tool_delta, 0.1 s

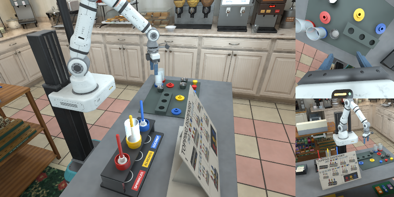R 11 487 1083, 0 100 0, 27 0 -96, 74. Base. Camera 690, -3 54 84, 100 6 0

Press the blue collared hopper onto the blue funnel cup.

R526453512501500494500 B500500500
